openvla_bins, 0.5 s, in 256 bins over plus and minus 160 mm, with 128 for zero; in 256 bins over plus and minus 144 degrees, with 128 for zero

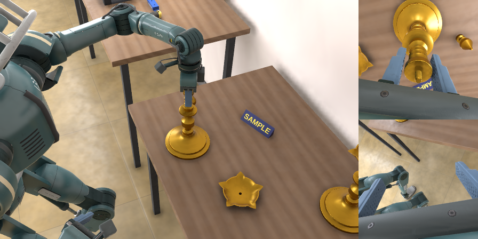R -146 242 812, 26 -4 97, 82 53 -20, 110. L 29 -68 1191, 1 68 73, 6 -73 68, 38. Base. Camera 1032, 0 -69 -73

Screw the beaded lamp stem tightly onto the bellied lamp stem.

128 128 128 128 128 128 255 128 129 129 128 90 87 96 128 128 128
